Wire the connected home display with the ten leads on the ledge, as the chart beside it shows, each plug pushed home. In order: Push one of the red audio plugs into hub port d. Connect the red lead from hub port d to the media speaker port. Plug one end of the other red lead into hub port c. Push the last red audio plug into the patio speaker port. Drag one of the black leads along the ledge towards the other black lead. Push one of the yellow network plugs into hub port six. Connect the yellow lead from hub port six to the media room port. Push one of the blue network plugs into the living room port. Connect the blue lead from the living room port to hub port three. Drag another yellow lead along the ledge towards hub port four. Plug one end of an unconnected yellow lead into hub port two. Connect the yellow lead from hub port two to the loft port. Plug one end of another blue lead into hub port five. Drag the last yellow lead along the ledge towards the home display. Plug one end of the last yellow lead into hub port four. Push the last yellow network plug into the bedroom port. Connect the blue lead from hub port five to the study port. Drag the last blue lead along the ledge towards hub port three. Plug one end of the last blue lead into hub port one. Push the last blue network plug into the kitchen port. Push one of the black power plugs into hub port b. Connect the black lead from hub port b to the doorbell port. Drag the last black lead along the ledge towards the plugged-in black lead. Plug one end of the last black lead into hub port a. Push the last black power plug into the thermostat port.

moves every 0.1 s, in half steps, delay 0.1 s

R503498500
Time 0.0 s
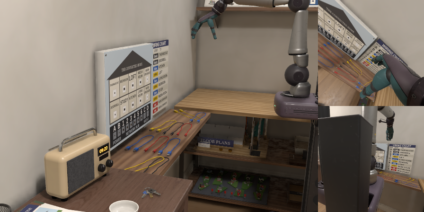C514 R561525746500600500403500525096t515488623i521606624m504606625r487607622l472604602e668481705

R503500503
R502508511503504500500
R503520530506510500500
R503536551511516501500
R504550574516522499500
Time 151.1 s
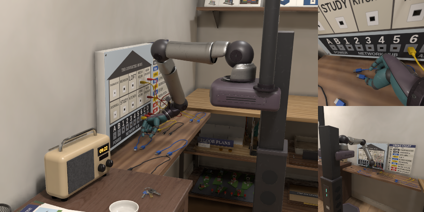C514 R486642681473572436408500539014t515527625i515567626m506544575r490540566l478539560e503536660

hold
R500498500
hold
hold
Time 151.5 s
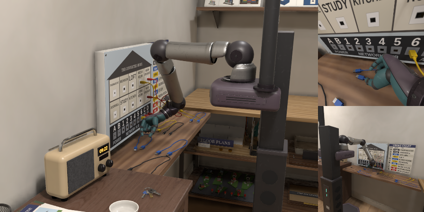C514 R486641682475572435407501536014t515527625i515567626m506544575r490540566l478539560e503536660

hold
hold
R501498499
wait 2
Re506492513
R501500499e522468542
Re540452572
Re553446587
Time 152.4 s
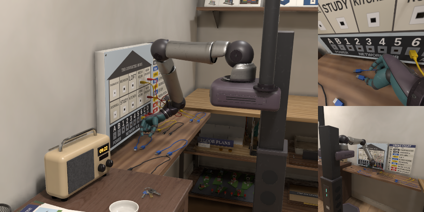C514 R486641681475572435407500536014t515527625i515567626m506544575r490540566l478539560e506532665

Re559446584
Re567452585
Re572462583
Re577468581
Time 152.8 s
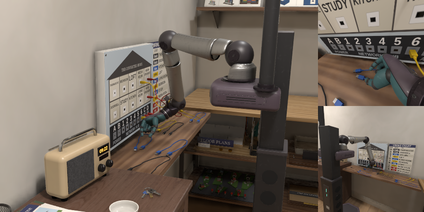C514 R486642681475572435407501536014t515527625i515567626m506544575r490540566l478539560e517524680

Re564478563
hold
hold
hold
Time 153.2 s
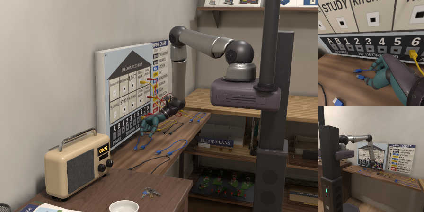C514 R486641682475572435407500536014t515527625i515567626m506544575r490540566l478539560e525521687

hold
R501498499
hold
hold
hold
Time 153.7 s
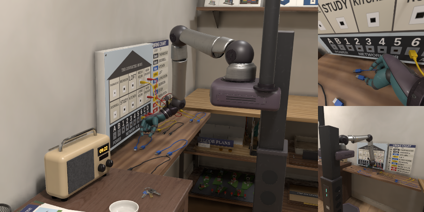C514 R486641682475572435407501536014t515527625i515567626m506544575r490540566l478539560e525521687

R499498496 B499499500
R495498494 B498497500
R491498492 B496495500
R486498491 B495494500
R482498489 B493493500
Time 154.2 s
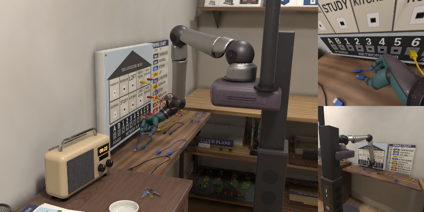C514 R486641682475572435407501536014t515527625i515567626m506544575r490540566l478539560e527521688

R478500485 B492492500
R474500483 B492490500
R473500481 B491489500
R470498481 B490488500
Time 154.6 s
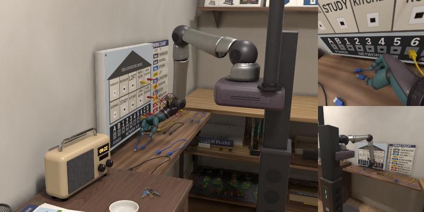C514 R486641682475572435407501536014t515527625i515567626m506544575r490540566l478539560e529521689

R469498480 B489488500
R467498478 B489488500
R464498478 B489488500
R466498477 B490488501
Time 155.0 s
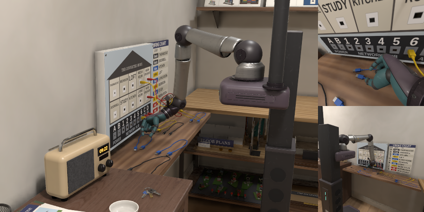C514 R486641682475572435407501536014t515527625i515567626m506544575r490540566l478539560e533521690

R467498478 B490488501
R469500480 B490488500
R471498480 B490489500
R473498481 B491490500
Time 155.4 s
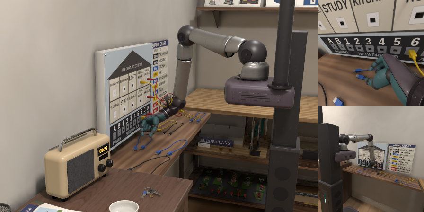C514 R486641682475572435407501536014t515527625i515567626m506544575r490540566l478539560e536521690

R474498483 B492491500
R477498486 B493492500
R481500488 B495493500
R486500491 B496495500
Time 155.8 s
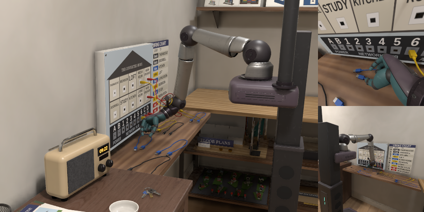C514 R486641682475572435407501536014t515527625i515567626m506544575r490540566l478539560e538521691

R491500492 B497497500
B498498500
hold
hold
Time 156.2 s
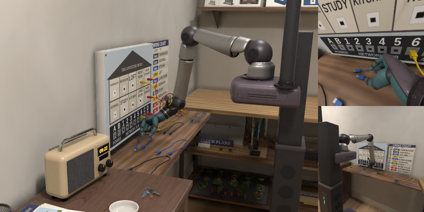C514 R486641681475572435407501536014t515527625i515567626m506544575r490540566l478539560e539521691

R501498499
hold
hold
R498506486500502500500
R493514471
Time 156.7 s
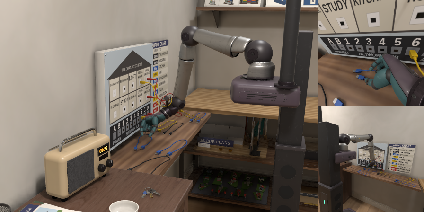C514 R486641681475572435407500536014t515527625i515567626m506544575r490540566l478539560e539521691

R490528455500504500500
R487540453501504501500
R491544463
R494542476
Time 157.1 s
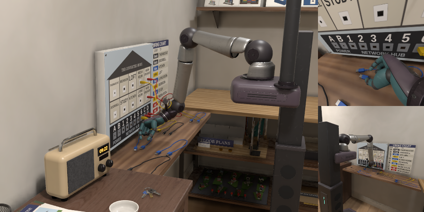C514 R483646675474572436408500538014t515527625i515567626m506544575r490540566l478539560e536526689

R498532489
R500522494
R501514499
R500508500
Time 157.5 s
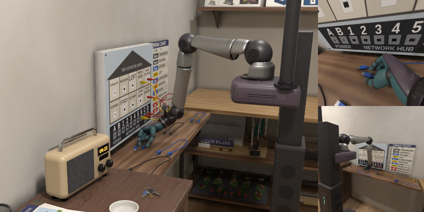C514 R483652673474572436408500538014t515527625i515567626m506544575r490540566l478539560e536531689

hold
hold
hold
Rt500506500i500494500
hold
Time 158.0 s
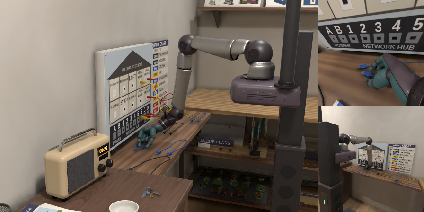C514 R483653673474572436408500538011t516528625i515565626m506544574r490540566l478539560e536531689

Rt499506500i500493500
Rt499505500i500493500
Rt499505500i501493500
Rt499502499i500497499
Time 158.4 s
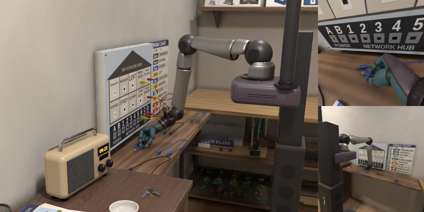C514 R482653673473572436408500538005t516532625i515560627m506544574r490540566l478539560e536531689

Rt500506498i501493497m500500499r500500499l501500499
Rt500511496i502488495m500500497r500500497l501500497
Ri502490497
Rt500507498i501494498m500500497r500500497l501500497
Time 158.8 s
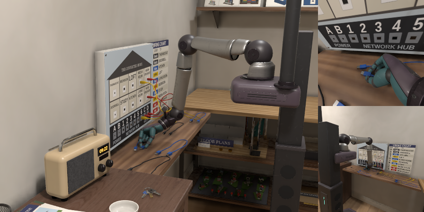C514 R483653673474572436408500538003t516533624i516558626m506544572r490540564l479539558e536531689

Rm500500497r500500497l500500498
Rm500500497r500500497l500500498
Rm500500497r500500497l500500498
hold
Rm500500497r500501499l500501499
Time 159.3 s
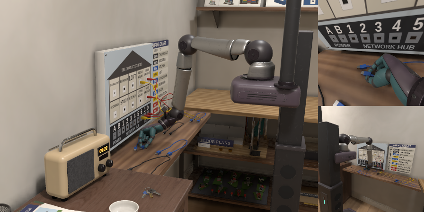C514 R483653673473572436408500538004t516533624i516559626m506544567r491540560l479540554e536531689

hold
Rt500508498i501492498m500500499
R504492499500502500500t500513496i502487496m500500499r499501499l500501499
R504484499t501515495i503485495m500500498r499501498l500501498
R507472496500506500500
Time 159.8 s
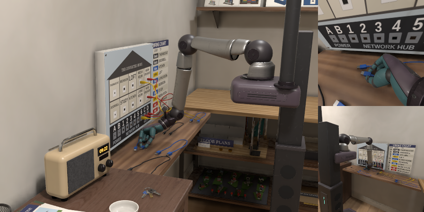C514 R483651673473572437408500539003t516534624i517558626m507544565r490542558l478541553e536531689

R512460492500510500500m500501498r500501498l500501498
R518452487500518500500r500501498
R525446483500524500500
R531444481500530500500
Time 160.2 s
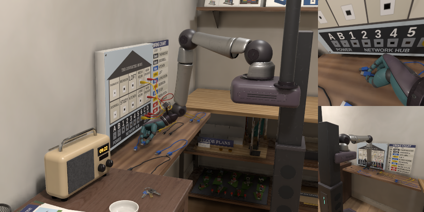C514 R485645671468572439412500547003t516534624i517558626m507545564r490542556l478542551e537523688

R538442477500536500500
R541438474500540500500
R545436473500544500500t503517494i502482493m500500499
R547436474500546500500t503520493i503479491
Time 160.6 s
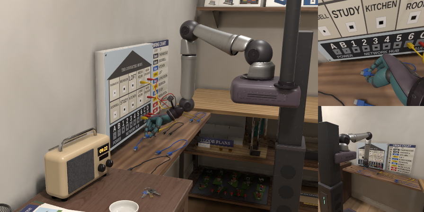C514 R490635667455572448424500565003t516534624i517558626m507545563r490542556l478542551e537512686

R547436474500548500500t503523491i503476489
R545434476500548500500t504526490i500473487
R544432477500548500500t508528488i496471484
R545430479500548500500t511529487
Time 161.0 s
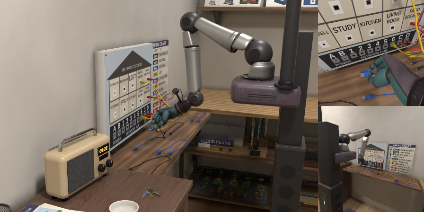C514 R497624664442572462445500584002t513534624i516558626m507545563r490542556l478542551e537504680

R545428481500548500500i506471485
R542426484500548500500t506531486
R540424488501548501500
R537424491501548501500t500530486
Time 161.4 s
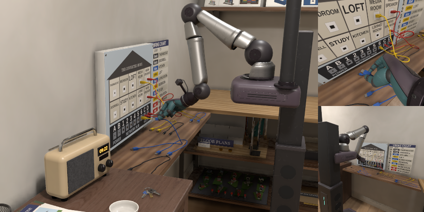C514 R504611661434573480471500596002t520535624i516558626m507545563r490542556l478542551e538494673

R536424495500548500500
R531424499499548501500
R525426504499548501500
R515434516500548503500
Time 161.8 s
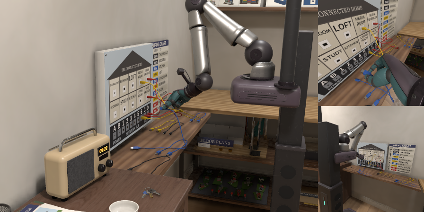C514 R509599662431572499498500600002t520535624i516558626m507545563r490542556l478542551e543482666

R500446530500548500500t499529487i506470485r500501499
R475472557500544500500
R454498581500538500500
R443524602500528500500t498522491i504476489
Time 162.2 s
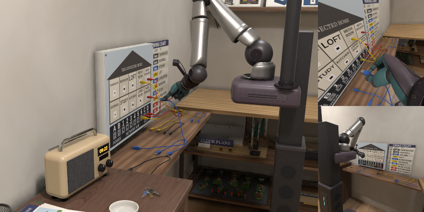C514 R507593670433572517524500597002t519535624i516558626m507545563r490543556l478542551e548477665

R444538611501518501500t497514495i503484494m500500499l500500499
R452542618503510500500
R460540621503506500500t500518494i502480492
R466534616504504499500t502522492i503478490m500500501l501500500
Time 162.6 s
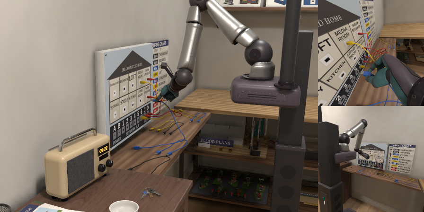C514 R498599689435572523532499595003t516534624i518558626m507545562r490543555l478542550e546483672

R470526604t503525490i503475488
R468518585t503528488i502472486
R466512567501502499500t504531486i505469484
R466506546
